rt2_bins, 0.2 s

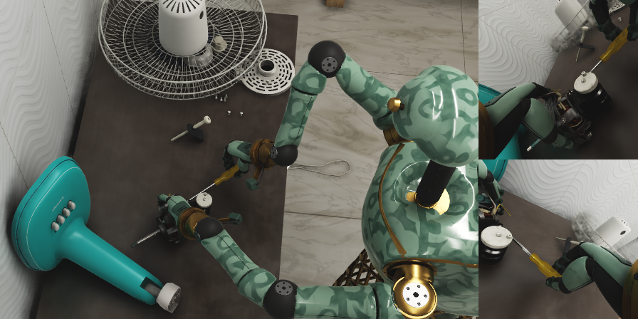R 423 -167 53, 15 8 -99, 73 -68 6, 11, tips 12 26 105, 17 49 106, 3 49 105. L 532 -36 48, 13 -11 -99, -68 72 -17, 71, tips 4 1 103, 19 -84 106, 3 -81 105. Camera 373 714 1615, 2 -50 -86, -100 -9 3

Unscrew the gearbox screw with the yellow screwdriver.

0 128 127 127 159 158 131 253 128 128 128 128 128 128 128 128 128 128 128 128 128 128 128 78 128 128 128 128 128 128 128 128 128
